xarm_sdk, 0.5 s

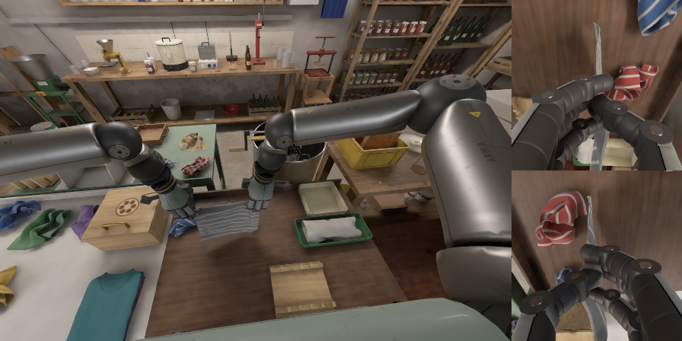R 456 -36 260, 0 20 -98, -100 -1 0, 0, tips 0 -6 145, 23 -5 144, 0 10 149, -23 -5 144. L 451 172 262, 0 -20 -98, 100 0 0, 0, tips 0 4 144, 23 5 144, 0 -9 150, -23 4 144. Base. Camera 135 -8 775, 68 -8 -73, -11 -99 0
right.set_servo_cartesian([456.1, -35.9, 259.8, -179.7, 11.8, -89.3])
right.set_gripper_position(0)
right.move_thumb(0.0, -6.3, 144.9)
right.move_index(23.0, -5.4, 143.9)
right.move_middle(0.0, 10.2, 148.7)
right.move_ring(-23.0, -5.0, 144.0)
left.set_servo_cartesian([451.5, 172.2, 261.9, 179.9, 11.6, 90.1])
left.set_gripper_position(0)
left.move_thumb(0.0, 4.2, 143.6)
left.move_index(23.0, 5.5, 143.8)
left.move_middle(0.0, -9.1, 150.0)
left.move_ring(-23.0, 3.8, 144.4)
base.move(0.0, 0.0, 0.0)

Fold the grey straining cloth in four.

right.set_servo_cartesian([454.7, -36.1, 255.1, -179.7, 11.8, -89.3])
right.move_thumb(0.0, 4.4, 140.0)
right.move_index(23.0, -5.0, 143.9)
right.move_middle(0.0, -1.1, 144.3)
right.move_ring(-23.0, -5.4, 144.3)
left.set_servo_cartesian([449.9, 172.1, 257.0, 179.9, 11.7, 90.1])
left.move_thumb(0.0, -3.0, 140.1)
left.move_index(23.0, 4.7, 144.1)
left.move_middle(0.0, 5.0, 144.2)
left.move_ring(-23.0, 4.0, 144.2)
base.move(0.2, -0.1, 0.0)
